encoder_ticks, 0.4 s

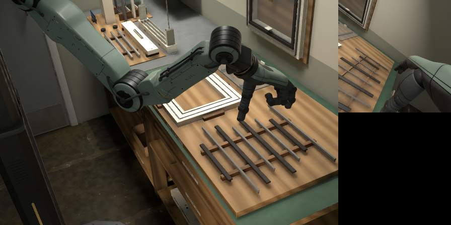R joints 52 41 88 29 -103 -38, 562 -441 324, 0 0 -100, 100 0 0, 115, tips 19 -13 147, 30 125 149, 8 126 150, -13 48 80. Torso joints 779. Base. Camera 39 -1225 979, 25 78 -57, 92 -37 -10
2640,2520,3054,2379,874,1611,115,19,-13,147,30,125,149,8,126,150,-13,48,80,779,0,0,2048

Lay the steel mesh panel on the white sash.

2628,2508,3069,2374,876,1620,97,20,-1,149,30,110,150,8,113,150,-13,48,80,779,0,0,2048
